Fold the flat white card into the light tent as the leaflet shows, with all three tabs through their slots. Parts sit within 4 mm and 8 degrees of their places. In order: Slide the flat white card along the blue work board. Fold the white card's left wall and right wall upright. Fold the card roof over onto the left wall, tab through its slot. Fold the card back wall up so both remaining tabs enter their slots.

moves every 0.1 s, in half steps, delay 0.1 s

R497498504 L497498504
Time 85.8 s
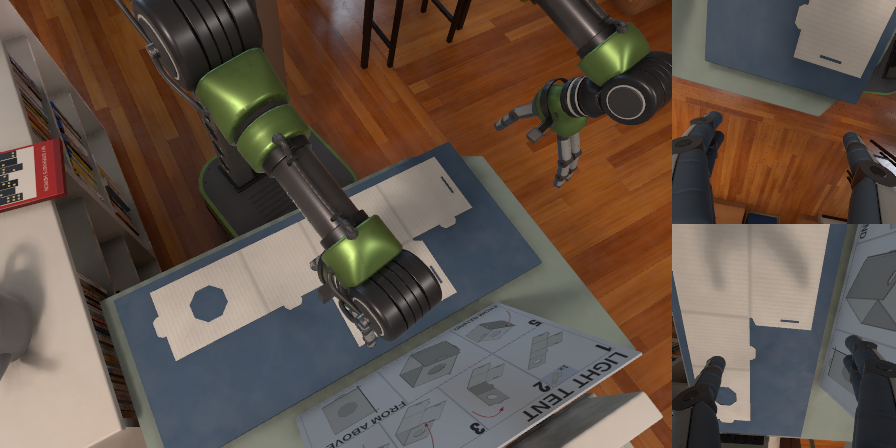C564 R508666297500600500563500422126t500425646i512574647m488574647e468580347 L594666367500600500437500578126t500575645i512426647m488426647e554580417

B496498497
B486493490
R495496503 B472486481
B459480472
B451476466
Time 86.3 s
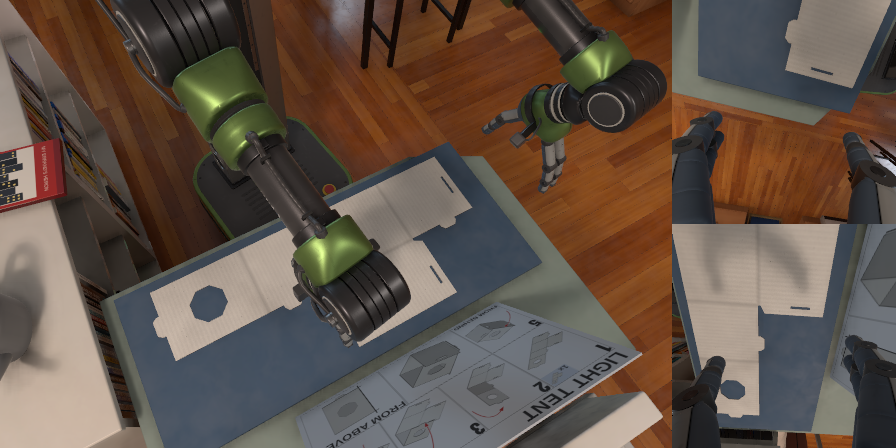C564 R497667299499600500560501420126t500425646i512574647m488574647e459580350 L585667365499600500440499580126t500575645i512426647m488426647e547581417

L484488507 B447474463
B447475464
B452478468
B462482474
B475488482
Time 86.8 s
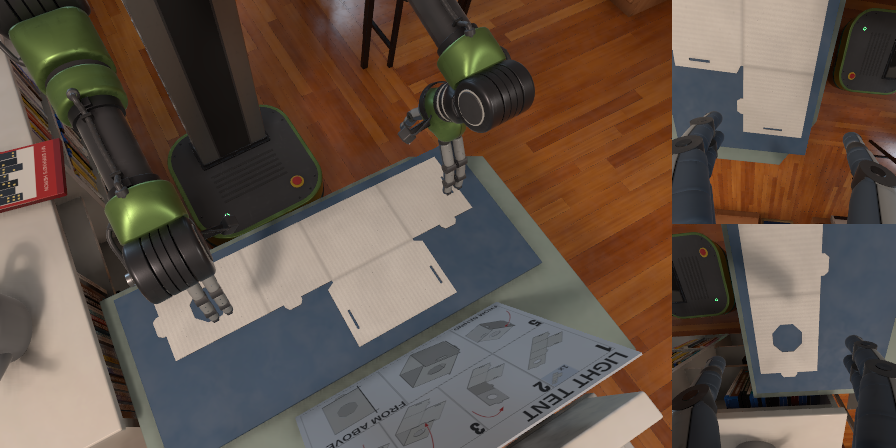C564 R451666309501600500550500413126t500425646i512574647m488574647e421580363 L547665364501600500450501587126t500575645i512426647m488426647e516580419

B489495491
hold
hold
hold
hold
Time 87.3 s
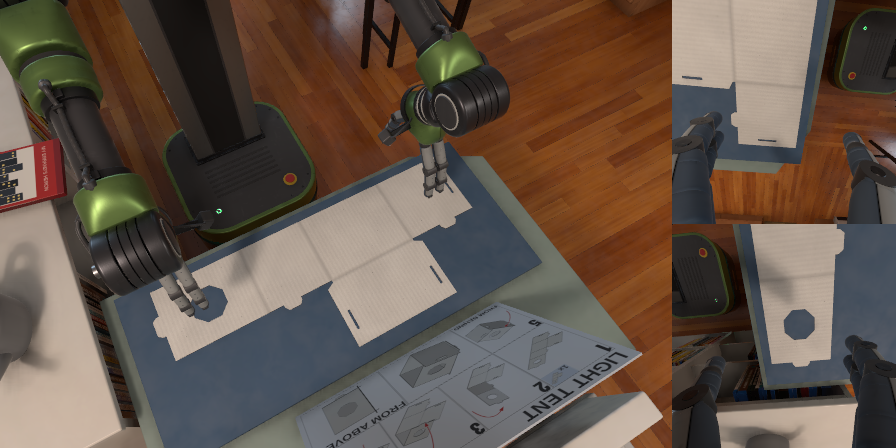C564 R442667311500600500547501412126t500425646i512574647m488574647e412579367 L540667363500600500453500588126t500575645i512426647m488426647e509579419

hold
hold
hold
hold
hold
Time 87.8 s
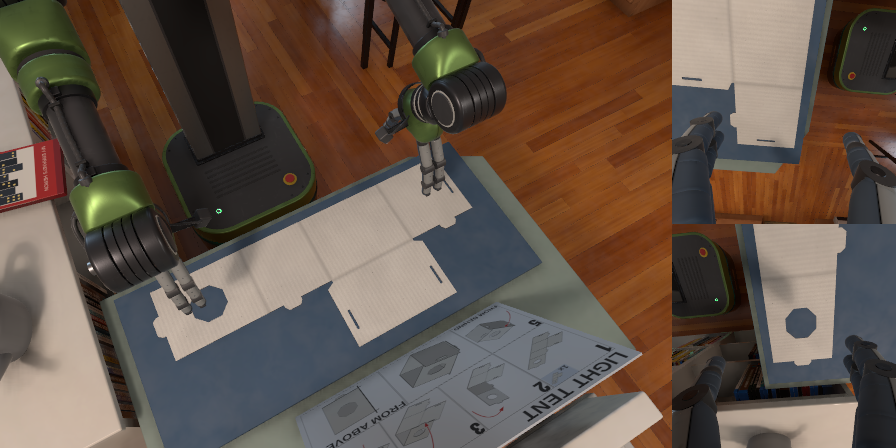C564 R441666312500600500547500412126t500425646i512574647m488574647e411580368 L538666364500600500453500588126t500575645i512426647m488426647e509580420

hold
hold
hold
R506484483489500494500 L515484487489500496500
R517472459478500487500 L533472468477498491500
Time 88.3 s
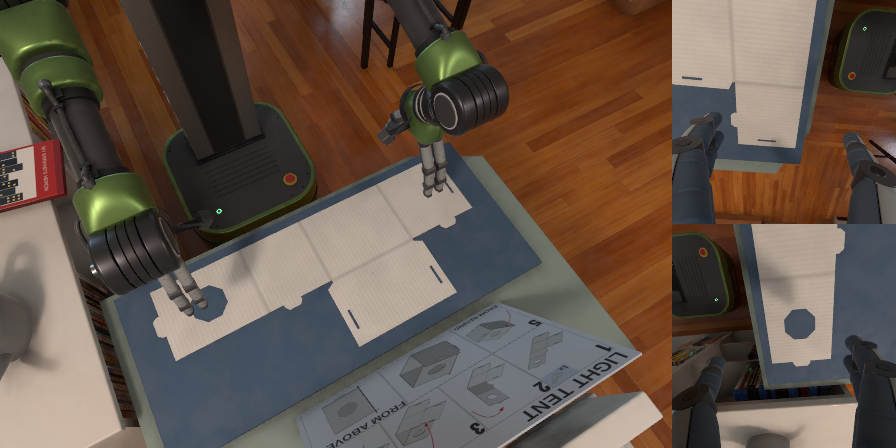C564 R442666311500600500547500412126t500425646i512574647m488574647e411580368 L539666363500600500453500588126t500575645i512426647m488426647e509580420

R527458438471500484500 L553458452468498487500
R530452433469500483500 L560452445464498485500
R531444429467500483500 L565442444465500483500
R531438427465500481500 L567436444465500483500
R529430426463500480500 L566430448465500483500
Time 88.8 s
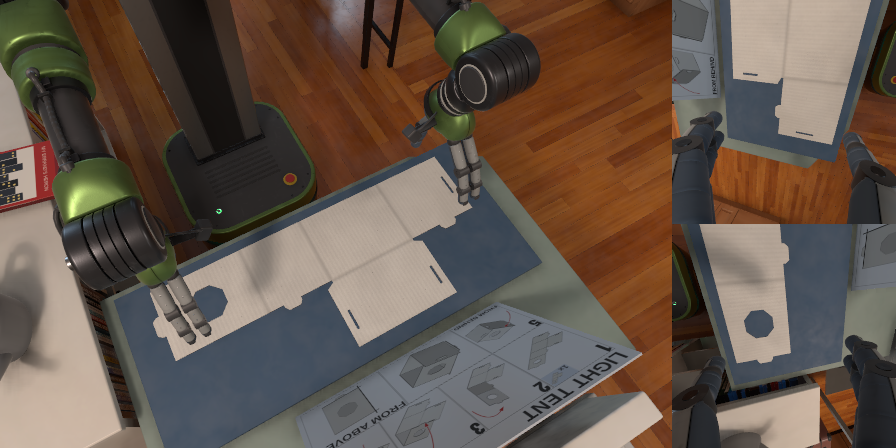C564 R448657297512597479546476415126t500425646i512574647m488574647e410582369 L551657352510597477453525585126t500575645i512426647m488426647e510582423

R527424430463500480500 L567426452463498482500
R524418433463500480500 L566420456463498480500
R521414437463500480500 L565414462464498478500
R520414443465500483500 L562412468466500479500
R516416450467500483500 L559412471468500479500
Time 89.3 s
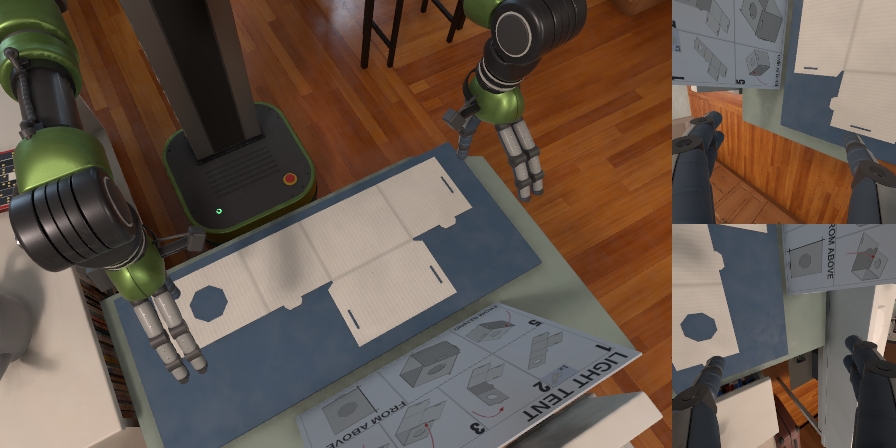C564 R455640281526585454540447425126t500425646i512574647m488574647e408584371 L567640341524585452458553574126t500575645i512426647m488426647e512584426

R515418458468500485500 L552418476471500482500
R511424466472500486500 L544426483475500483500
R507446477480500490500 L528448492484500489500
hold
hold
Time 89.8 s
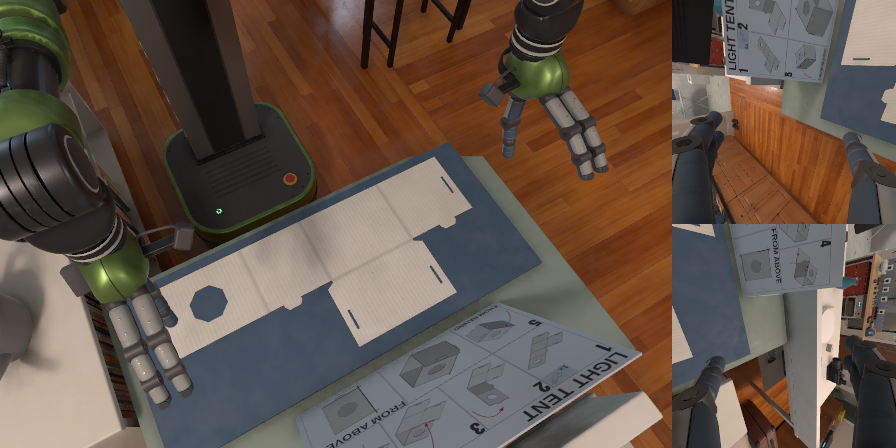C564 R458624272534571438534430437126t500425646i512574647m488574647e407586372 L577624336533571438466570563126t500575645i512426647m488426647e513585429

L500498502
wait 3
R497498504 L497498504
R497496505 L497496505
hold
hold
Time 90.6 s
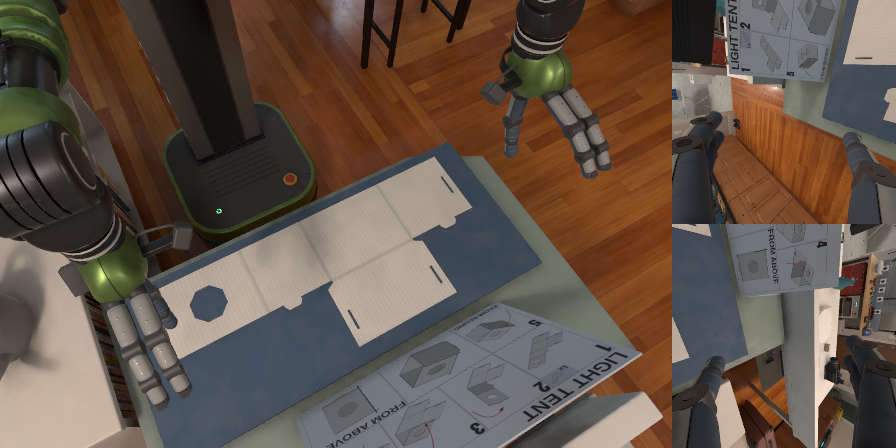C564 R458624272534570438533429438126t500425646i512574647m488574647e406586373 L577624336533571438466570562126t500575645i512426647m488426647e513585429

hold
L498500502
R500504502 L498504502
R498514502e503510495 L498514502e501512496
R498526502e503524495 L498526502e501526496
R497540504e503540495 L498538502e503542496
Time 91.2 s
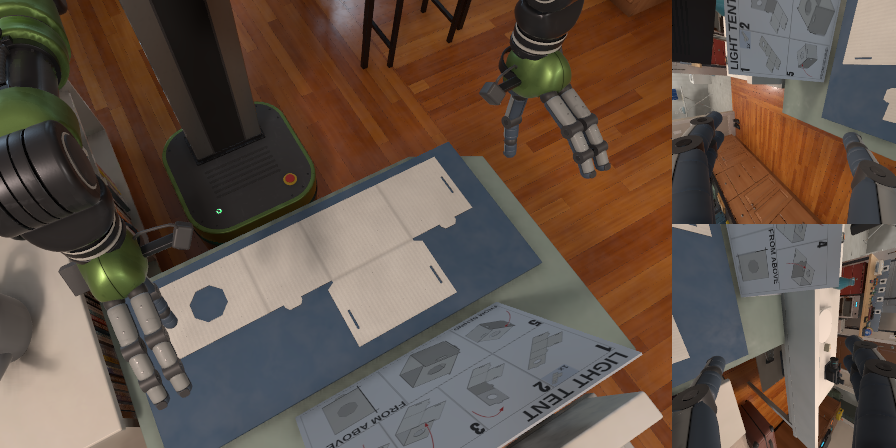C564 R458624272534570438533429438126t500425646i512574647m488574647e406587373 L577624336533571438466570562126t500575645i512426647m488426647e513586430

R500548502e503546495 L500548502e503548496
R500560502e503550496 L500558502e500552498
R500564502e503550496 L500564502e500552498
R497558504e503550496 L498558502e500550498
R497552504e503548496 L497552504e500550498
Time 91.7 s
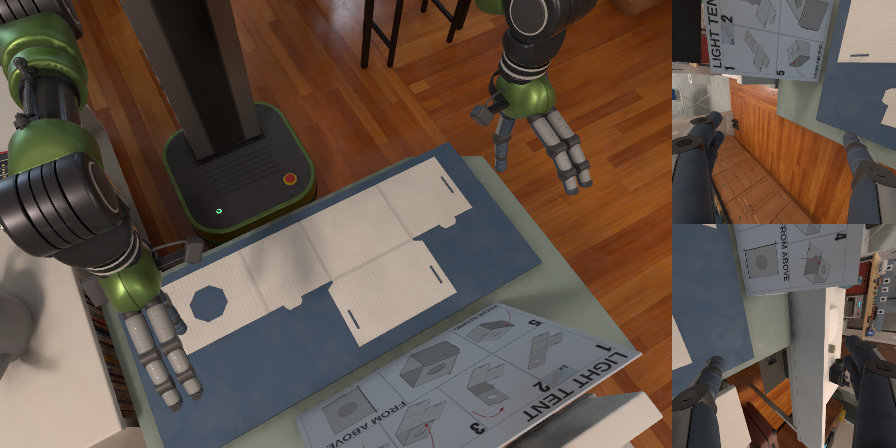C564 R458636272534571438533429438126t500425646i512574647m488574647e406597373 L577636336533571438466571562126t500575645i512426647m488426647e513596430

R498550502e503546495 L497548504e500548498
R498548502e503546495 L500548502e503548496
R500548502e503546495 L500548502e503548496
R500550502e503548495 L500550502e503548496
R500548502e503548495 L498548502e501548496
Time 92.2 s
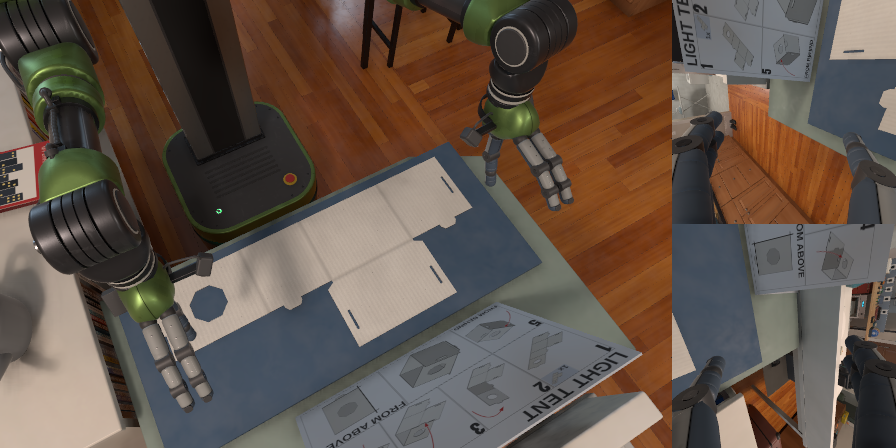C564 R457648272534570438533429438126t500425646i512574647m488574647e406609373 L577648336533571438466571562126t500575645i512426647m488426647e513608430

R498548502e503548495 L498548502e501550496
R498548502e503548495 L498548502e501550496
R498550502e503548495 L500550502e503550496
R500552502e503548496 L500552502e503550496
R500552502e503548496 L500552502e503550496
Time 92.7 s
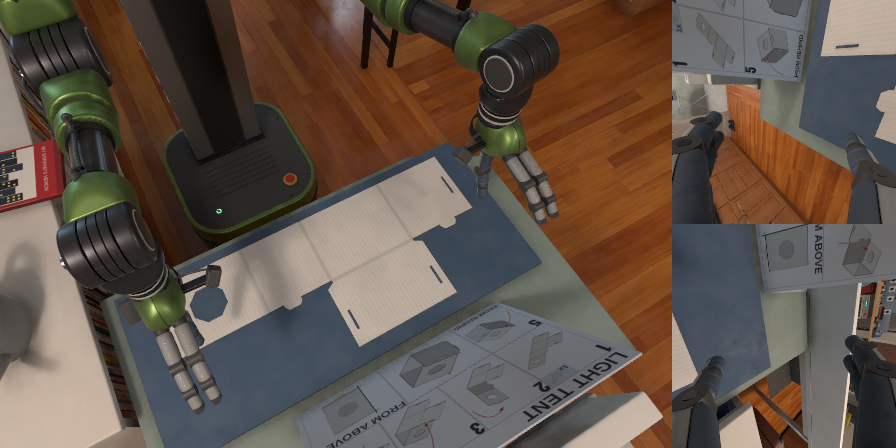C564 R457659272534570438533429438126t500425646i512574647m488574647e406620373 L577659336533571438466571562126t500575645i512426647m488426647e513619430

R499550504e503548496 L498550502e500550498
R497548504e503548496 L498548502e500548498
R497548504e503546496 L498548502e501548496
R498546502e503546495 L500546502e503548496
R500540502e503546495 L500538502e503548496
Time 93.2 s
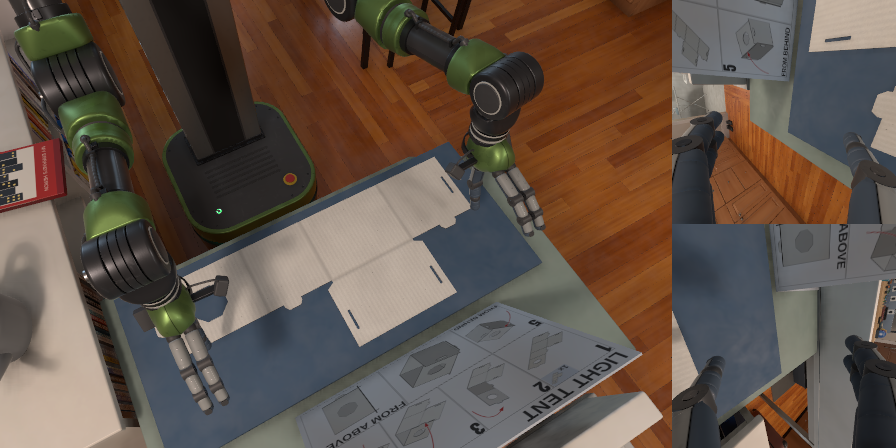C564 R458669272534570438533429438126t500425646i512574647m488574647e406631373 L577669336533571438466571562126t500575645i512426647m488426647e513630430

R500528502e504536493 L500526502e503538496
R500514502 L498514502
hold
hold
hold
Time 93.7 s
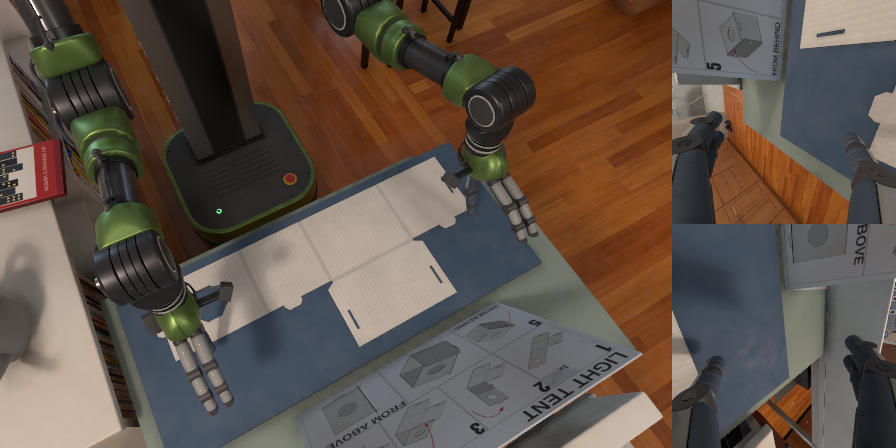C564 R458676272534570438533429438126t500425646i512574647m488574647e406639373 L577676336533571438466571562126t500575645i512426647m488426647e513638429

L500500502
hold
hold
R499502504 L499502504
R499504506 L499504506
R499508506 L498508508
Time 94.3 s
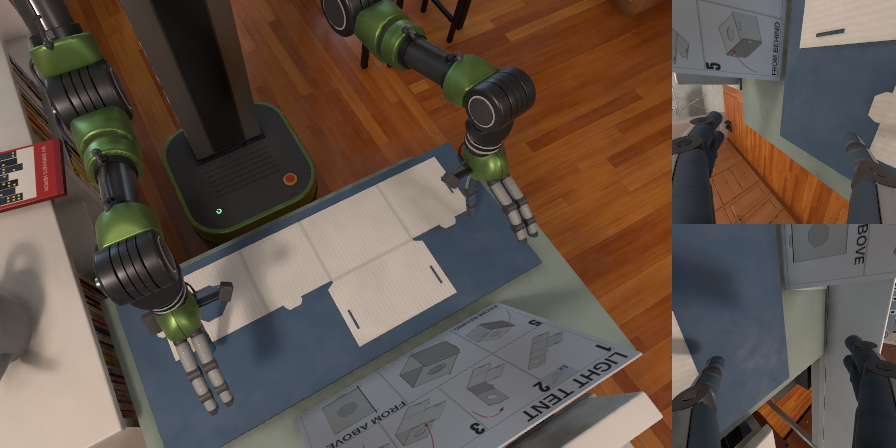C564 R458677272534570438533429438126t500425646i512574647m488574647e406639373 L577677337533571438466570562126t500575645i512426647m488426647e513638429

R499510506500500502500 L500510508
R499512506 L501510506
R499512504 L501510504
R499512504 L499510504498500498500
R500510502 L500510502
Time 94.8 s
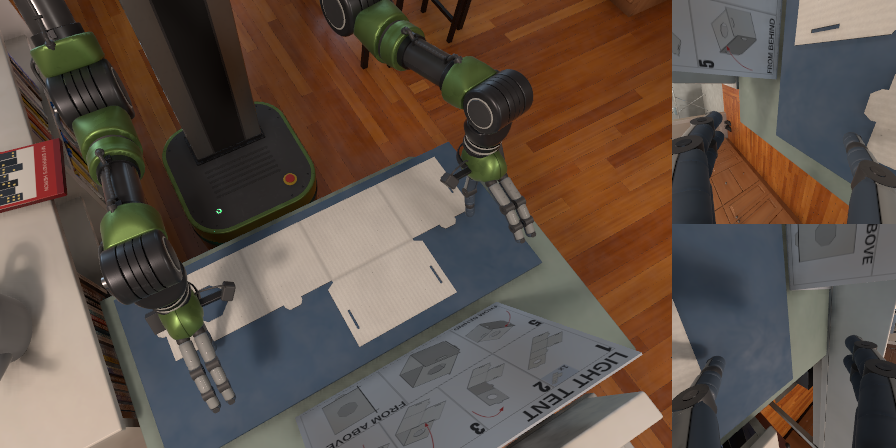C564 R458679273533571438534429438126t500425646i512574647m488574647e406639374 L577679338533571438466570562126t500575645i512426647m488426647e513638430

R500510502 L498510502
R498510502 L498510502
R498512502 L498512502
R498512502 L498512502
R500512502 L500512502
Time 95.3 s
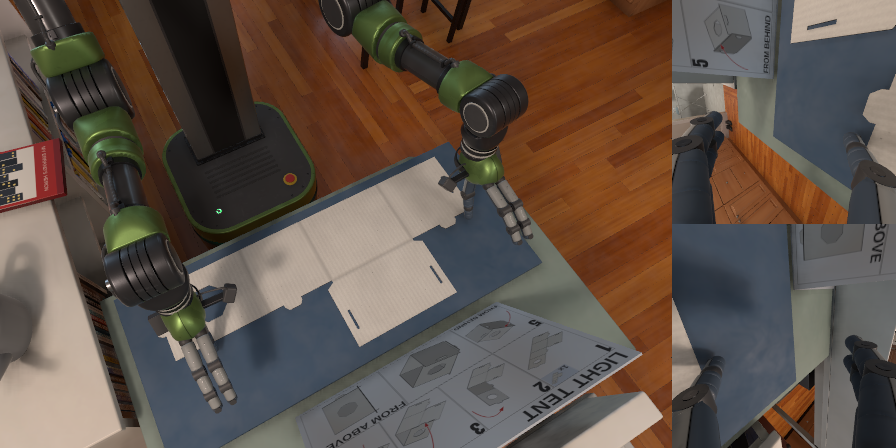C564 R458682273533571438534429438126t500425646i512574647m488574647e406640374 L577682338534570438467571562126t500575645i512426647m488426647e513639431

R500510502 L500512502
R500498502 L500498502
hold
Rt500498499 Lt500502499
Rt500498499 Lt500502499
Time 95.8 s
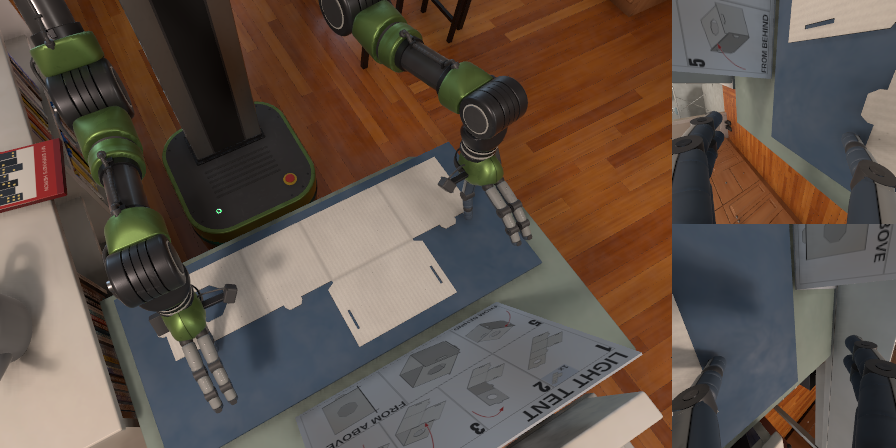C564 R458683273533571438534430438126t500426646i512574647m488574647e406639374 L577682338534571438467571562126t500574646i512426647m488426647e513639431

hold
hold
R491498516 L491498516
R484498529 L484498529
R477498544500500498500 L474498546500500502500
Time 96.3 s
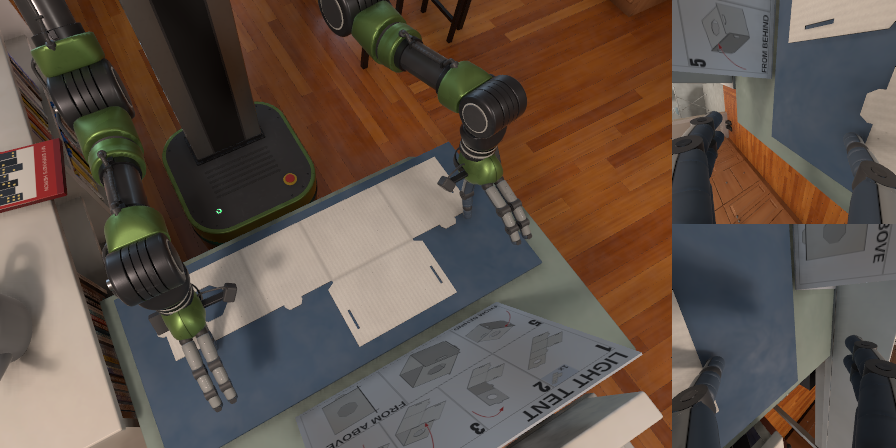C564 R457682274533571438534429438126t500425645i512574647m488574647e406640375 L577682339534570438467571562126t500575645i512426647m488426647e512639431

R473498552 L471498551
R470498555 L470498555
R470500555 L470500555t500500501
R473500552t500500501 L473500552
R477498544 L477498544
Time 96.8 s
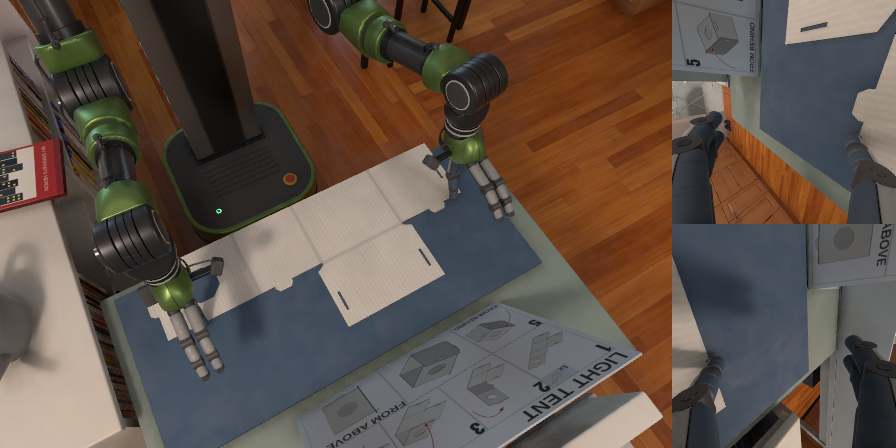C564 R451682285534571438533429438126t500425645i512574647m488574647e401647384 L571682350533570437466571562126t500575646i512426647m488426647e507647440

R486488528 L486488528t500500499
R490478518t500504500i500496500m500496500 L490478518t500496499i500504500m500504500
R484476540493504496500t500512499i500488500m500488500 L478476536493508496500t500488499i500512500m500512500
R471484574485506493500 L460484567485516493500i500512500m500512500
R458492606478508489500t500509499i500489500m500489500 L443492599477524491500t500489500i500511500m500511500
